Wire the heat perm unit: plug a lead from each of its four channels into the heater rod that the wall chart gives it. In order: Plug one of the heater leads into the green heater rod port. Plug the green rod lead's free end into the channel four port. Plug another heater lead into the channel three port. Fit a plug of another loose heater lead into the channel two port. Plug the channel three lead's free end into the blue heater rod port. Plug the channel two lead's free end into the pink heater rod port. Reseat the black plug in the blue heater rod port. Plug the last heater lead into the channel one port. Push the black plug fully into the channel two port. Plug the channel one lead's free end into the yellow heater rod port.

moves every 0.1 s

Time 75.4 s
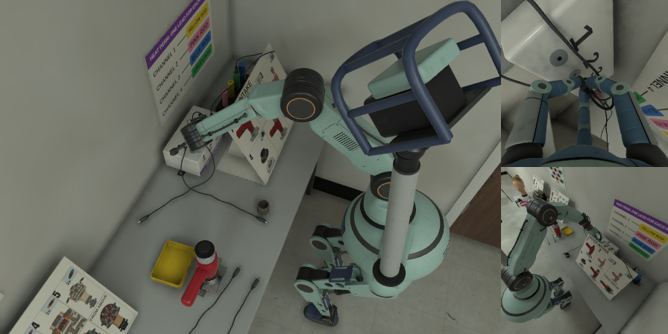C554 R456789492490576564491435575008t500486644i510505645m490505645e532692440

hold
Rt500513493i472490480m529489479
hold
R500501502497500500500
R500502503493500499500
R500502504491500499500
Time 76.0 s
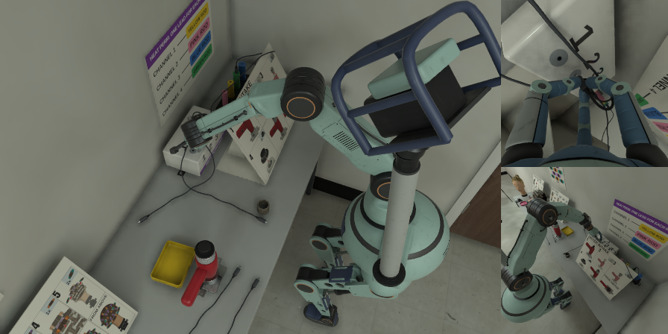C554 R456789493490579561491439578008t500485644i509505645m490505645e533692442

R500502504492500499500
R501502505
R503502505498500500500
R503501505i471490479m529489478
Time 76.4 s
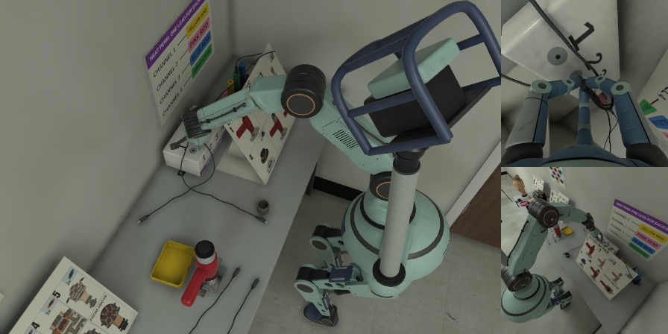C554 R456790495491583554491445583008t500485644i509505645m490505645e533692444

R503500505
hold
hold
R500501500
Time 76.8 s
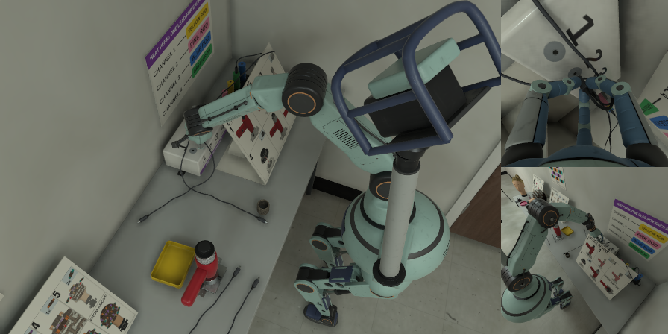C554 R457790496491584554491445583008t500485644i509505645m490505645e534692444

R500502500t500512494
R500503500
R500504500
R500506501
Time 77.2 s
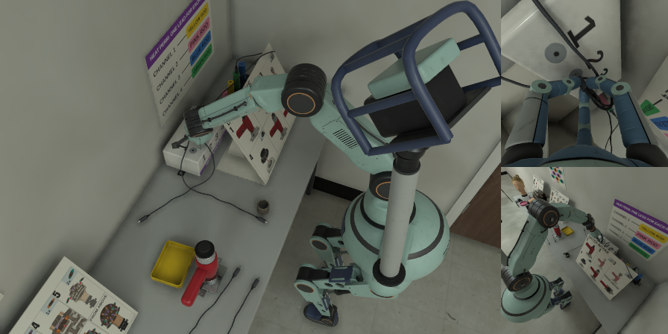C554 R457791496490584554491445583008t500485644i509506645m490505645e533692444

R500508502
R500509502m529490479
R500511502
R500512503t500510495i472490480
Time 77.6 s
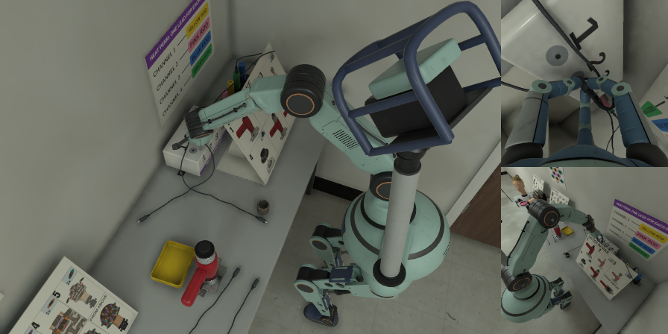C554 R457793496490583554491445583008t500487643i509508645m491508645e533693445

R500513504t500513493i476483481m525484481
R500514504
R500514505
hold
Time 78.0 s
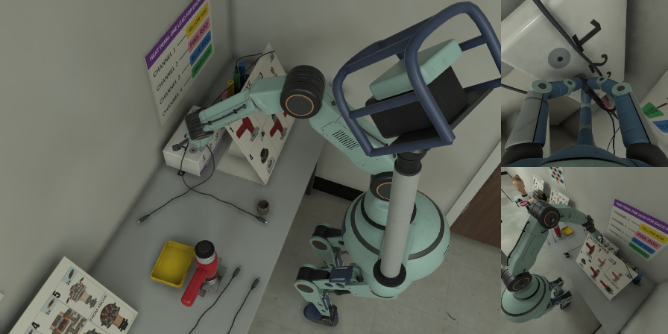C554 R457794496490584554491445583007t500488641i509508645m492508645e532693445

R500512505
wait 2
R499513504t500516491i471481474m528480475
R499514504t500517490i470480473m529480474
R499515504
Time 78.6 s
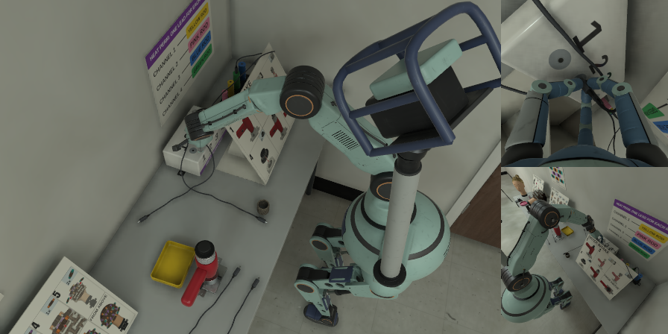C554 R457794495490583554491445583007t500489641i509508645m493509644e532694445

R500515505
R500515505t500516491i469480473
hold
hold
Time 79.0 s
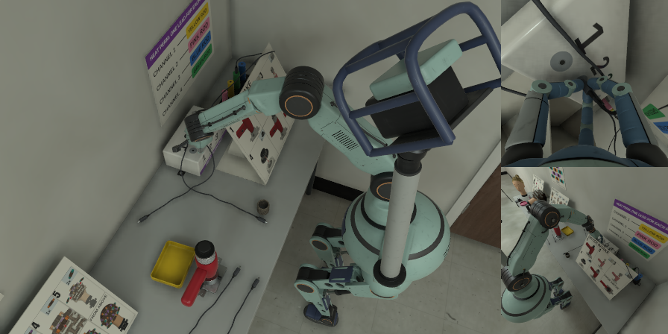C554 R457795495490583554491445583006t500490639i509508645m494511644e532694445

hold
R500514505
R500514504
R500509503
R500503502
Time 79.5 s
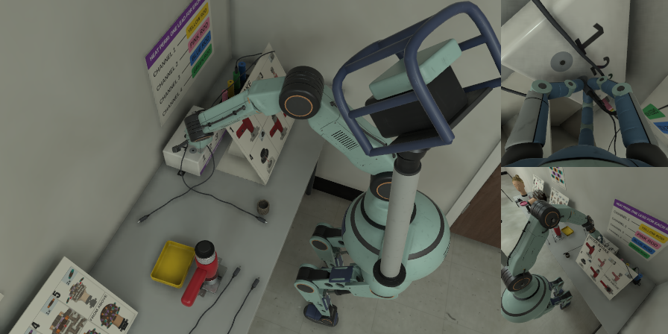C554 R457795495490583554491445583006t500490640i509508645m494510644e532694445

R500500501
R500497500
hold
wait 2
R500499500t500518489i470482473
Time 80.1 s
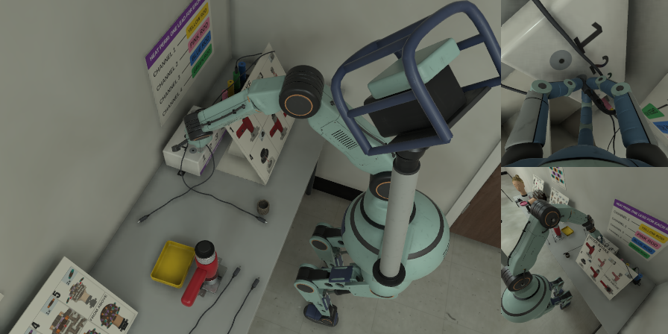C554 R457794495491584554491445583006t500488641i509507645m493509644e532693444

Rt500514492i476486481m522484482
Rt500505498i491495495m508494495
Rt500499500i501500500m499500500
Rt500497500i503501500m498501500
Rt500495500i504502499m496502499
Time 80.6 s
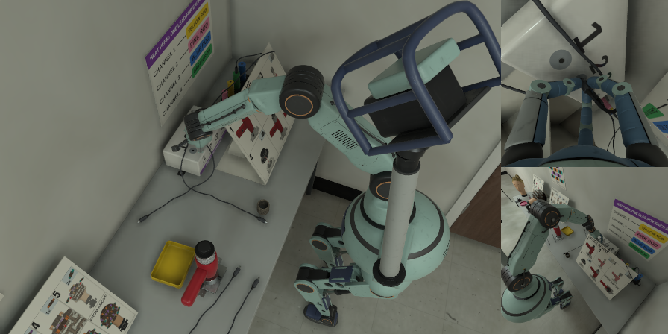C554 R457794495491584554491445583011t500487642i511508646m491510645e532693444

Rt500485503i514507499m486506500
Rt500482504i514507500m482506501
Rt500490504i510505501m487503502
Rt500491504m494500501
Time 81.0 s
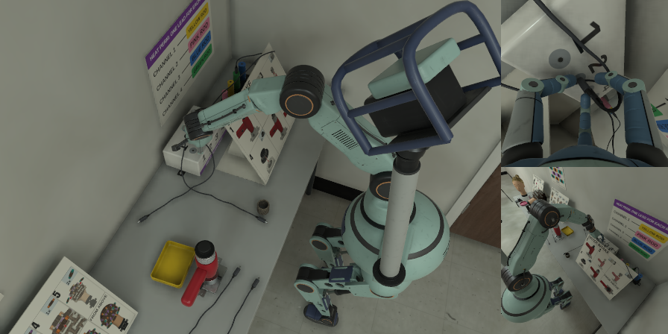C554 R457793495490583554491445583036t500477643i524514646m476515646e532693444

Rt500491505
Rt500489505
R500501499t500487505
R500499499t500486505
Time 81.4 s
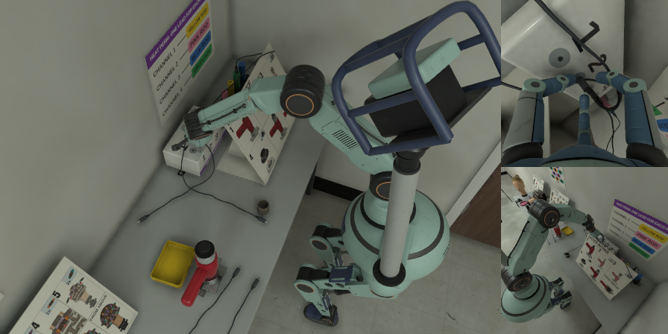C554 R457793495490584554491445583037t500476645i524514646m475514646e533693444

R501495497t500485504
R501489495t500486504
R501482494t500489502
R501477495t500501500
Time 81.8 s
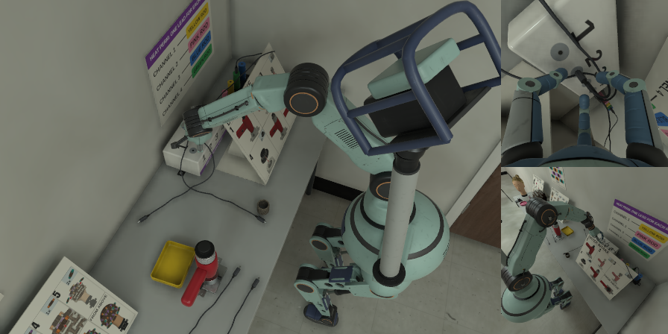C554 R457787493491584554491445583047t500462649i524514646m475514646e535690443

R500478496t500508498
R500483498t500510498
R500490499
Rt500503499
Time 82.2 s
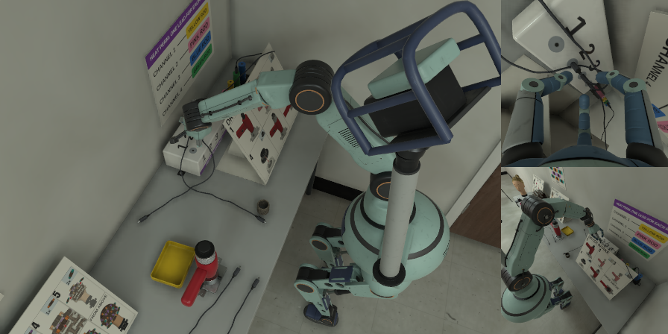C554 R457780492490584554491445583041t500471647i524514646m475514646e538687442

hold
hold
R501496500t500505500i496498501m503498501
R501490499i496498500
R496482494499495501500i496497500m504498500
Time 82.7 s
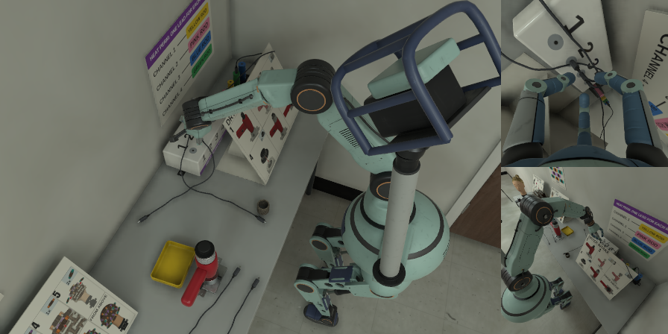C554 R457778492491584554491445583035t500475647i522513647m477513647e538686442

R489477486496490503500t500503499i496497499m504498499
R477479472492484504500t500508497i490494496m511494496
R465484460490478504500t500501500i499500500m501499500
R460495453489476503500
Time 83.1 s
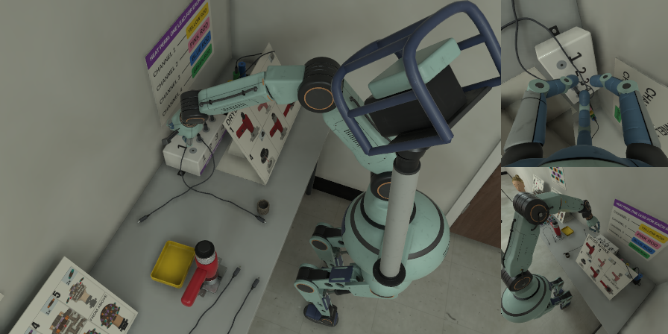C554 R445770477473588538470454584022t500480645i516510645m484509645e542683440

R460505450488475501500t500496502
R464517451488476500500
R467526451489476501500t500499500
R470534452489476500500i501500500
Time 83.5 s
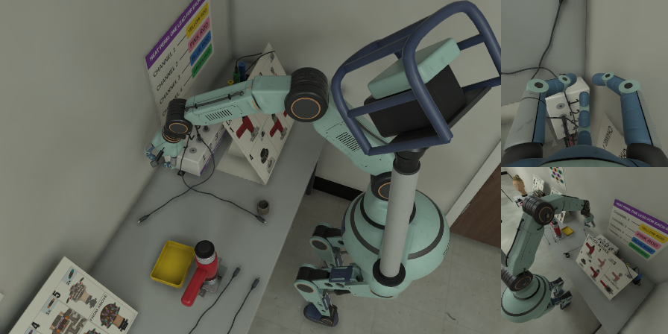C554 R431776458464592515445466576029t500477647i519512646m480511646e534690438

R473538453490476500500
R475542454491475499500
R478544457492475499500
R482542465493479500500
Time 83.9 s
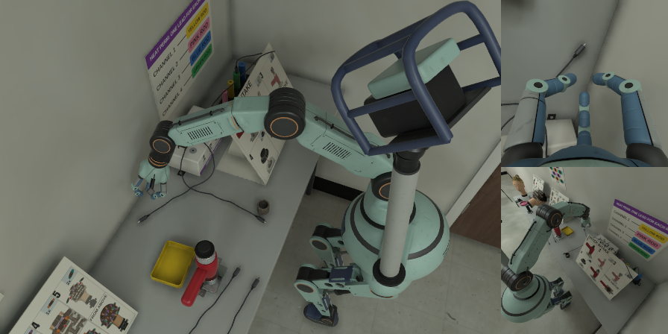C554 R419795436465593487418476552029t500477647i520511646m480511646e522704437

R487537474494484500500
R492530483495489500500
R496523491496493500500
R499514497497496500500
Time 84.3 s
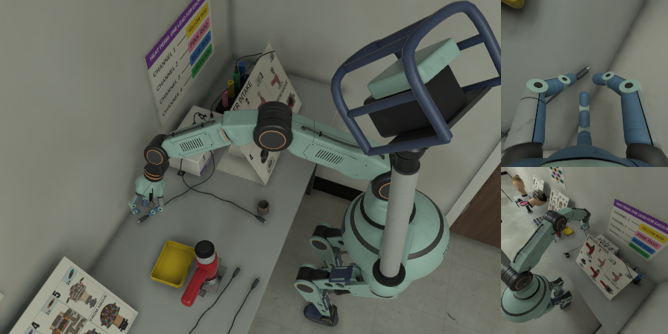C554 R415806429468592477411479541029t500477647i520512646m480511646e516716436

R500508499
R500503500
hold
hold
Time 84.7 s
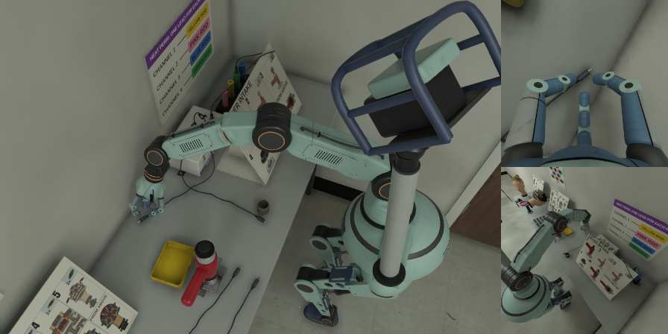C554 R415808429468591475411480540029t500477647i520512646m480511646e515718437

R498506499500499500500
R496511498500498500500t500505498i494496497m507497497
R495514497500498500500t500502500i498499500m502499500
R495512498500498500500t500506498i492495497m508496497
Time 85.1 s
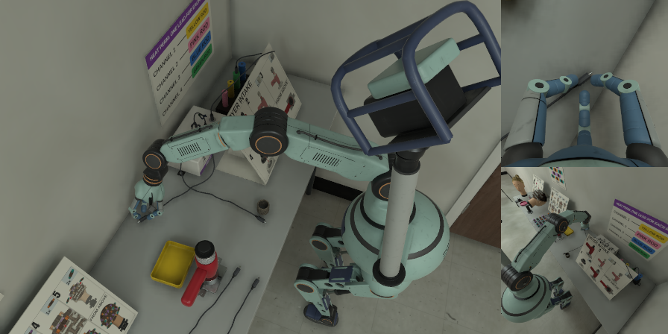C554 R414813428469591474410480538022t500480646i517510645m484509645e513722437

R496512497t500512495i486492493m514492493
R497511497t500502499i498499499m502499499
R498509498t500495502i506503503m494503503
R500507500t500491504m490505505
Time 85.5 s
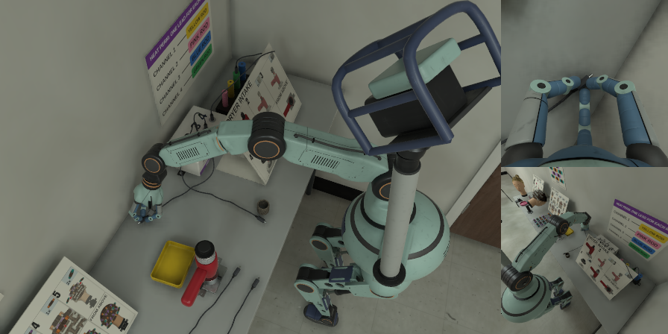C554 R413816428469591474409480537011t500484644i510506642m488507644e512726436

R500507500t500492504i510506506
Rt500496502i507505504m497501501
Rt500495503i502502501
Rt500494503i499500500m497501501
Rt500506501i510505499m509494500
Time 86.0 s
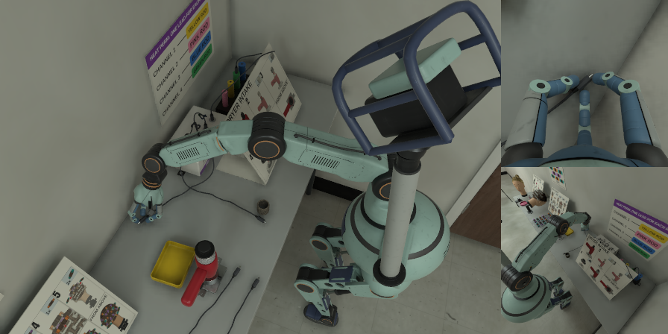C554 R413816428469591474409480537023t500482645i519511647m484510646e512726436

Rt500517498m513492497
Rt500515499
Rt500508500m505495498
R499506500t500503500m503490497
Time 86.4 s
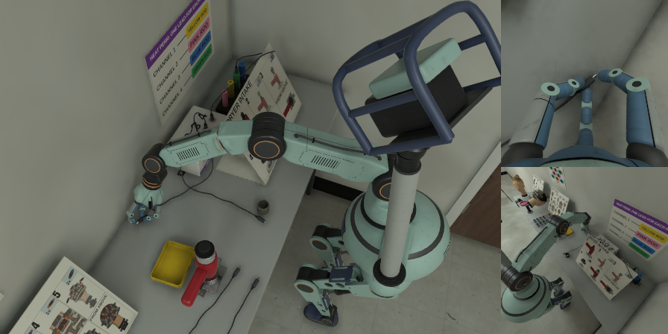C554 R413816428469591474409480537022t500492647i529516646m489511647e512726436

hold
Rt500502500
hold
Rt500502500
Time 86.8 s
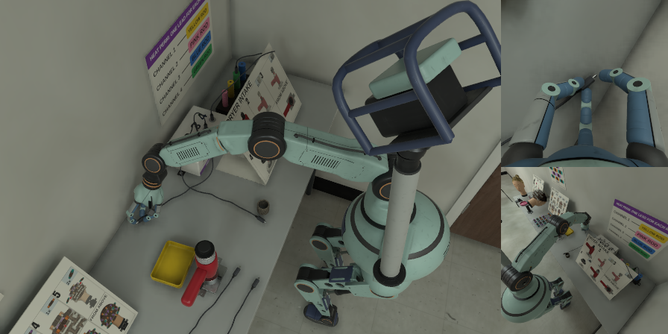C554 R413816428469591474409480537023t500491647i530517646m489510648e512726436

R499507500500500500500
Rm504491497
Rt500501500
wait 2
R499505499m504492497
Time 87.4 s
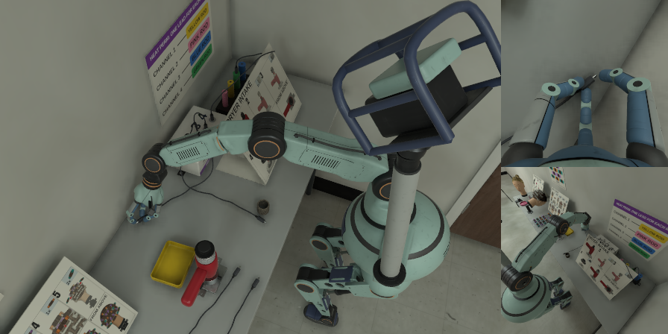C554 R413816428469591474409480537023t500491648i530517646m488510648e512726436

R500503499
R506502495500497500500t501501500
R514503490500493500500
R523502483500488500500
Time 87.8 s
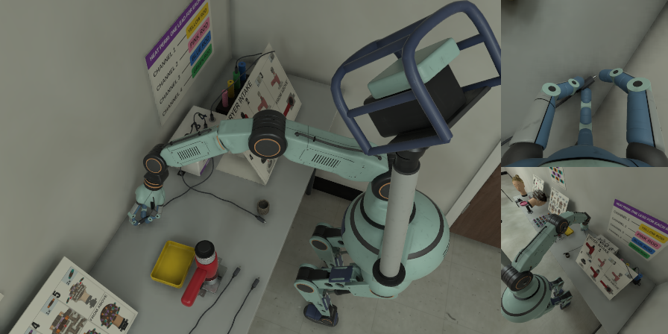C554 R415815426470591472408479533023t500491648i530517646m488510648e513723436

R529502480500486499500t501502500
R525502482500488499500t501503500
R519503487500490499500t501504501
R511504493t501504500m505493497
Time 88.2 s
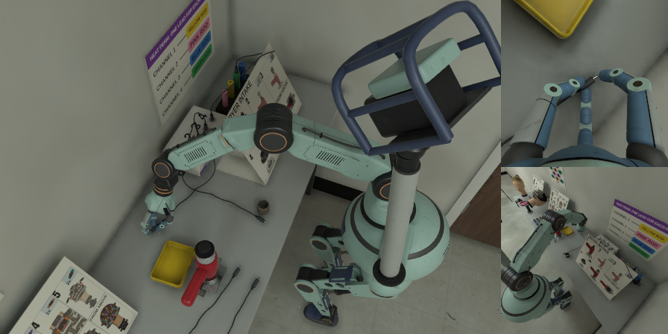C554 R425815418475591468403479516023t500492649i530517646m488511648e516716434

R505506497
hold
hold
hold
Rt500486500i493497500m489506500
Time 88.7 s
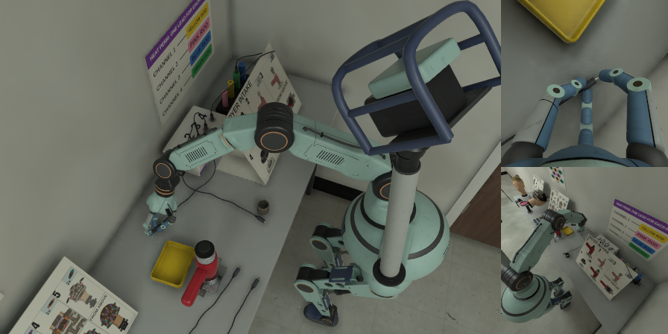C554 R426816418476591467403479514022t500494649i530517646m488513648e516715434

Rt500488498m489506499
Rt500488498m490505498
Rt500487497m486507500
Rt500481501m484507503
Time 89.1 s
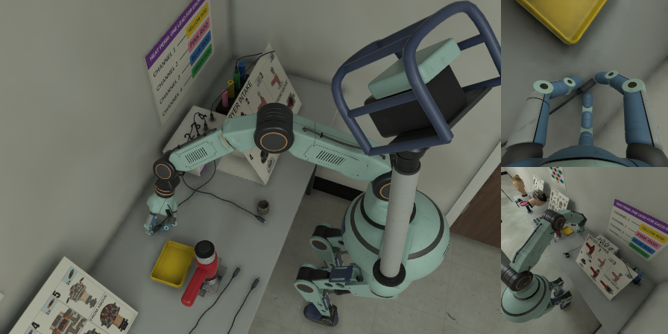C554 R426816418476591467403480514028t500485644i523514646m482517645e516716434

Rt500472504m488504505
Rt500471507m497497504
Rt500486507m505491502
Rt500502506m507490502
